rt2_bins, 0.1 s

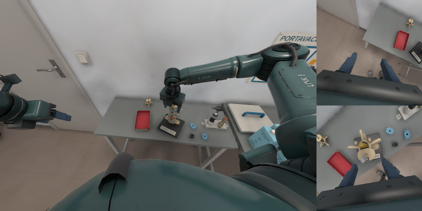R 458 -207 223, 13 -14 -98, -72 -69 0, 66. L 430 262 340, 43 -7 -90, -17 -99 0, 66. Base. Camera 107 -23 646, 67 -20 -72, -29 -96 0

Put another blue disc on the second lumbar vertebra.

0 112 131 129 127 128 126 103 128 128 128 128 128 128 102 128 128 128
